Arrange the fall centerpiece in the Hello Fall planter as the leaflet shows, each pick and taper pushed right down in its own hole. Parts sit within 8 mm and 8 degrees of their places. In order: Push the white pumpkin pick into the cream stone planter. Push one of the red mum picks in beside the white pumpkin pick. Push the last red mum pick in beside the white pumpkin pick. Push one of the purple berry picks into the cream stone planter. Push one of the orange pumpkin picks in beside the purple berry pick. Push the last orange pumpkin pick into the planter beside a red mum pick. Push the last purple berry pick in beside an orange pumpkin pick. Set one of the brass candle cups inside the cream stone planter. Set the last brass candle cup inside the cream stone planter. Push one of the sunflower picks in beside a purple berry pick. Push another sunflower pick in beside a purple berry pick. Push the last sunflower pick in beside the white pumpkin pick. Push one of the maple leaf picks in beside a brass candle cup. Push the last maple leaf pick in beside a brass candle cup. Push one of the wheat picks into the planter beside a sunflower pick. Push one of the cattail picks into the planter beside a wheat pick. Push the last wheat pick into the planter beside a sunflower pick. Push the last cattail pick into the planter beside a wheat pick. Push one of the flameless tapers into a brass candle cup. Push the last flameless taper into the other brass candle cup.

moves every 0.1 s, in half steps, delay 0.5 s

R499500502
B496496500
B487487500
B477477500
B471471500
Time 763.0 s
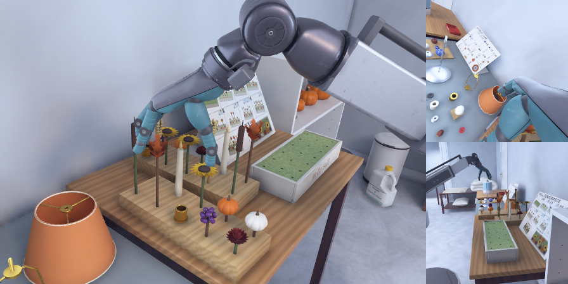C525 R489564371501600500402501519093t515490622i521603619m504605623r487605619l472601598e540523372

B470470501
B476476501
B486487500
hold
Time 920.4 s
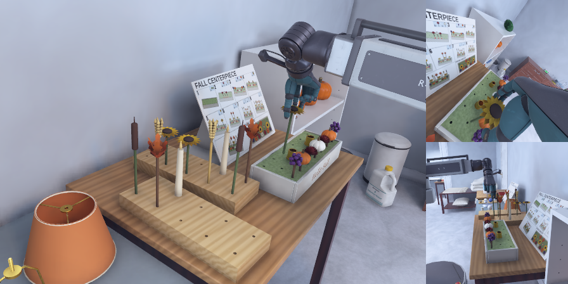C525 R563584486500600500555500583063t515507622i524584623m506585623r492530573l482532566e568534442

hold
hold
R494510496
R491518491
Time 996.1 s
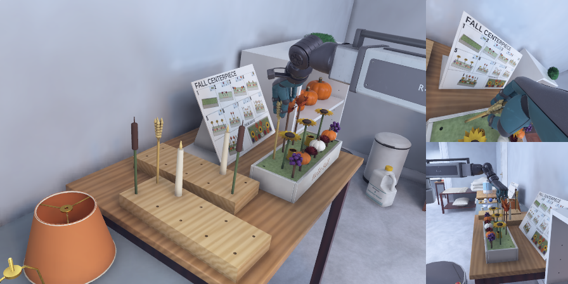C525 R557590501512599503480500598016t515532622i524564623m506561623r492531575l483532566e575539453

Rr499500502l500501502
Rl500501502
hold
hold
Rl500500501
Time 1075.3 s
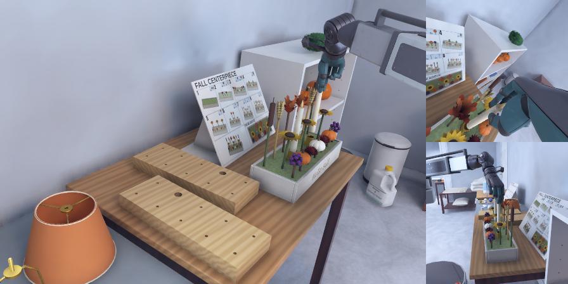C525 R594578533500600500532500595011t515534622i524562622m506558623r492531574l483531566e597529482

hold
R497506499
R497512499
R497516499
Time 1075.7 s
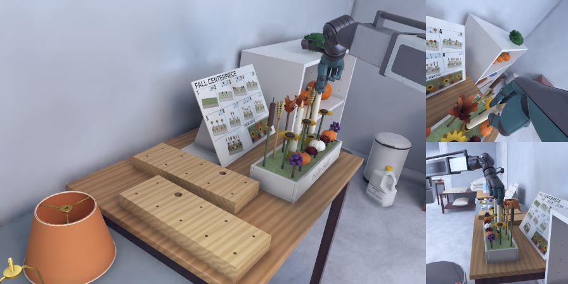C525 R594579533500600500532500595011t515534622i524562622m506558623r492531574l483531566e597530482

R497516499
R497516499
R497514499
R497510499
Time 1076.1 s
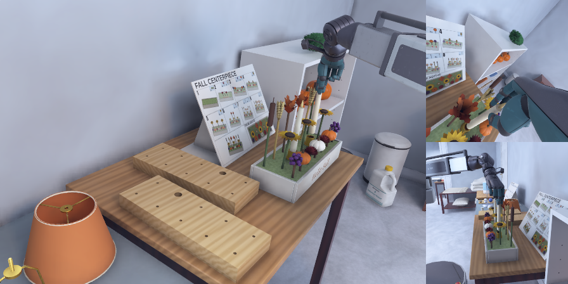C525 R594579533500600500532500595011t515534622i524562622m506558623r492531574l483531566e597531482

hold
hold
hold
hold
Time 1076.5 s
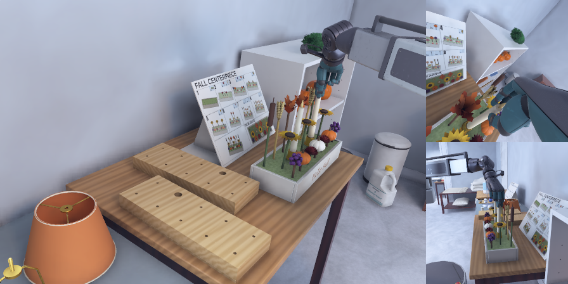C525 R594583533500600500532500595011t515534622i524562622m506558623r492531574l483531566e597533482

R498510496
R497520495
R499524494
R500522496
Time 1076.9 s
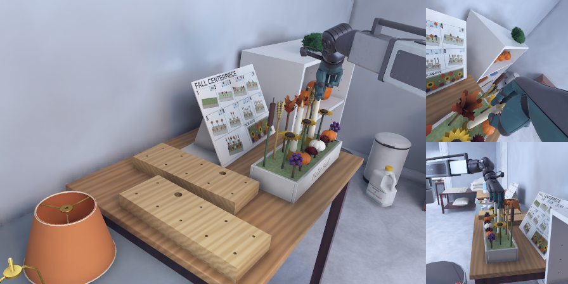C525 R594584533500600500532500595011t515534622i524562622m506558623r492531574l483531566e597534482

hold
R497504499
hold
hold
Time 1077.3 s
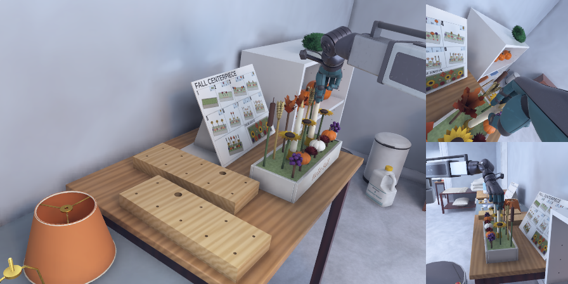C525 R594587533500600500532500595011t515534622i524562622m506558623r492531574l483531566e597536481

hold
Rt499501500m500499500
Rt500499500m500500501r500500499l501500500
Ri500501500m500501500r500500499l501500500
Rt500499500r499500500l500500501
Rt500499500i500502500m500502499r499500500l500500501
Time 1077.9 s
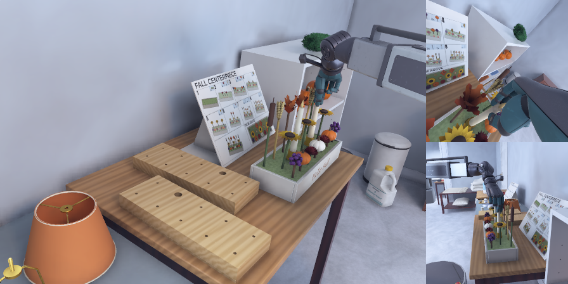C525 R594589532500600500532500595011t515534622i524562622m506558623r492531574l483531566e597538481

Rt500497500i500504500m500505500r500500501
Rt500493500i500508501m500510500r500500502l500501502
Rr500501503
Rl500501502
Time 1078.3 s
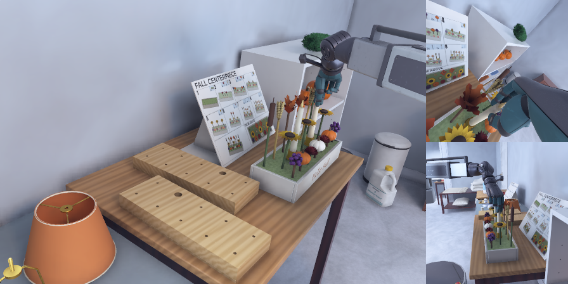C525 R594589532500600500532500595012t515533622i524563622m506559624r492531574l483531566e597538481

Ri500501500l500501502
Ri500499500r500500501l500500503
Ri500498500l500500501
Rl501500501
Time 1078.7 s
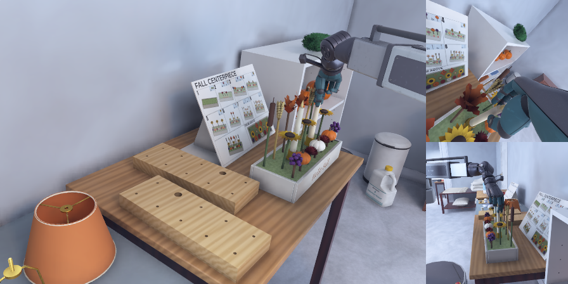C525 R594589532500600500532500595026t515528622i524570623m506568623r491531576l482532568e597538481

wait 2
R497474499l500500501
R497446499
R497424499
R499416498
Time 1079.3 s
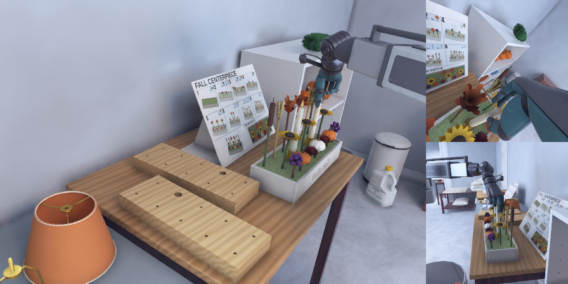C525 R594589532500600500532500595028t515526622i524569623m506569623r491531578l482532570e597538481

R500422496
R503432487
R510444461
R518450435
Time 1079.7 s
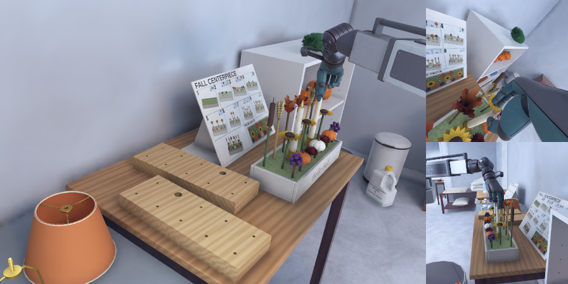C525 R594582532500600500532500595028t515526622i524569623m506569623r491531578l482532570e597534481

R525460418
R526470415
R522480428
R514486448
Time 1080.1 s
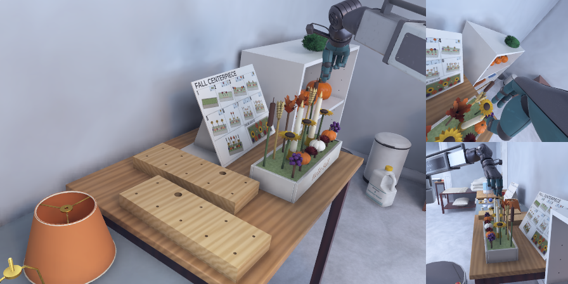C525 R596564529500600500532500595028t515526622i524569623m506569623r491531578l482532570e598518477

R507492470
hold
hold
hold
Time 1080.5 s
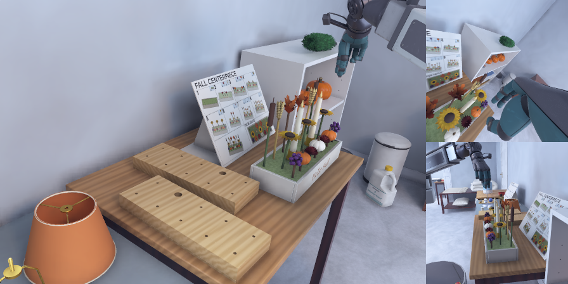C525 R601558514500600500532500595028t515526622i524569623m506569623r491531578l482532570e603514465

hold
hold
hold
hold
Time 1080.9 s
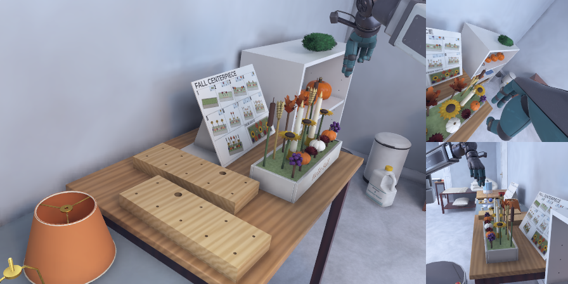C525 R602556508500600500532500595028t515526622i524569623m506569623r491531578l482532570e605513458

hold
hold
hold
hold
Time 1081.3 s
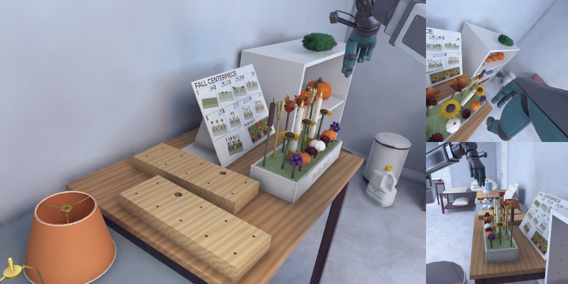C525 R602556508500600500532500595028t515526622i524569623m506569623r491531578l482532570e605513458

hold
hold
hold
hold
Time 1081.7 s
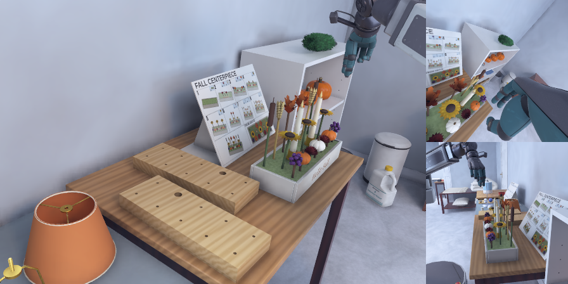C525 R602556508500600500532500595028t515526622i524569623m506569623r491531578l482532570e605513458

done
